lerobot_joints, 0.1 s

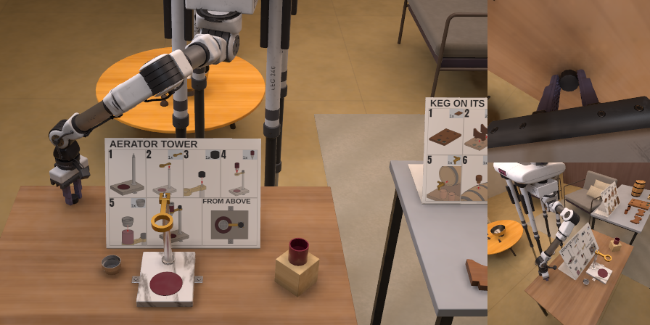R joints 9 104 128 98 79 52 -165, 583 -372 15, 1 0 -100, 92 -40 1, 28. Torso joints 670. Base. Camera 2090 357 1314, -80 -12 -59, -16 99 2
{"j1.pos": 8.9, "j2.pos": 104.1, "j3.pos": 127.7, "j4.pos": 97.9, "j5.pos": 78.8, "j6.pos": 51.6, "j7.pos": -164.7, "grip.pos": 26, "t1.pos": 669.5, "forward.pos": 0.0, "left.pos": 0.0, "turn_left.pos": 0.0}

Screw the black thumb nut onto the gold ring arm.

{"j1.pos": 7.4, "j2.pos": 105.6, "j3.pos": 126.3, "j4.pos": 98.0, "j5.pos": 77.1, "j6.pos": 52.9, "j7.pos": -162.7, "grip.pos": 0, "t1.pos": 669.6, "forward.pos": -0.2, "left.pos": 0.1, "turn_left.pos": 0.0}
